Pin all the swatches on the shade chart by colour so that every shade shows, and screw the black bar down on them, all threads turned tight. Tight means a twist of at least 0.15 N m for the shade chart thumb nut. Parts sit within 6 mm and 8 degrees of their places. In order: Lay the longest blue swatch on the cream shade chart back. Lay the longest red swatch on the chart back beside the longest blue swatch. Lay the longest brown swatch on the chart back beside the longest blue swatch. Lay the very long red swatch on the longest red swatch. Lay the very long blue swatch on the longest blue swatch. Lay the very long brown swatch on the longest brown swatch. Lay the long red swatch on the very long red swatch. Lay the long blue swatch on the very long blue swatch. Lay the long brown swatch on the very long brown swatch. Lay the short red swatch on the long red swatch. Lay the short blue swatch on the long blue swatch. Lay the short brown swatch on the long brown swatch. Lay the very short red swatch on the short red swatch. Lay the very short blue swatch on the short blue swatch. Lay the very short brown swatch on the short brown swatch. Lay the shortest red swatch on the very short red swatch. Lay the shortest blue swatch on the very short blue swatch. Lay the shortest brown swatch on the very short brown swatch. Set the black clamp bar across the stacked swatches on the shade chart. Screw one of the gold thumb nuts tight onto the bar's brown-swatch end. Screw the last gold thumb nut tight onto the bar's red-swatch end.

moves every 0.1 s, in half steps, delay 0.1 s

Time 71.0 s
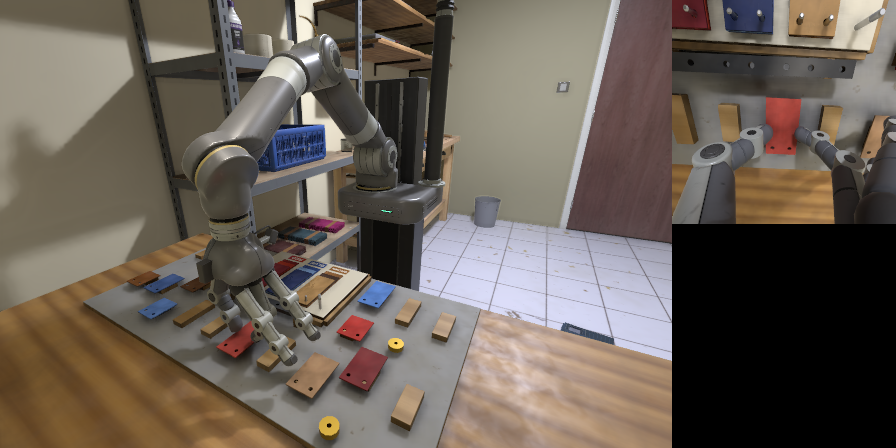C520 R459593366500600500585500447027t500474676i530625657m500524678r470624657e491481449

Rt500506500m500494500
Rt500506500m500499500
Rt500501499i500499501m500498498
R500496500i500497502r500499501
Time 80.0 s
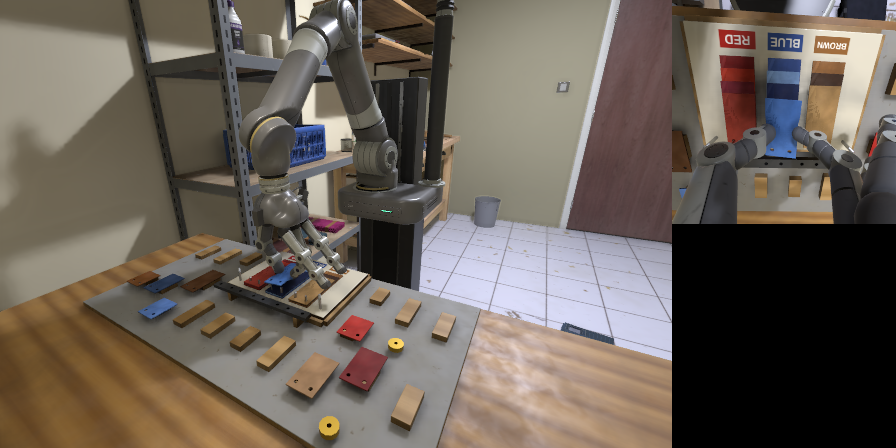C520 R472585405504600502585498447021t500477676i530622660m500521678r470622659e501457476

R500514500
R500510500
R500512500
R500514500
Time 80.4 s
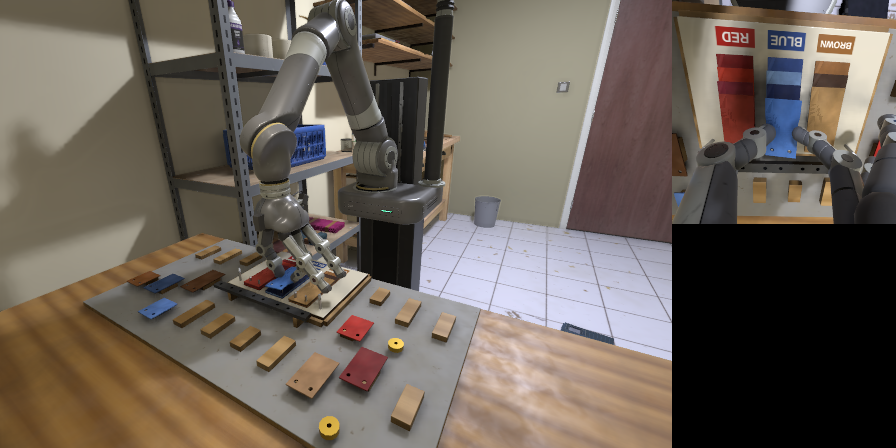C520 R472587405504600502585498448021t500477676i530620660m500521678r470622659e501458475

hold
hold
hold
hold
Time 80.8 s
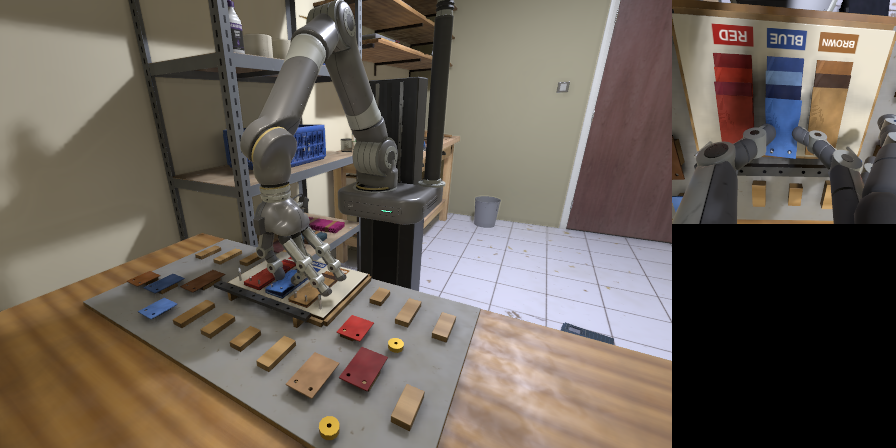C520 R472589405504600502585498448021t500477676i530620660m500521678r470622659e500458475

Rt500502499m500498499
R500498500t500498500i500502499m500501500r500501499
R500496500t500494500i500504497m500505500r500502498
R500492500t500493500i500504497m500506500
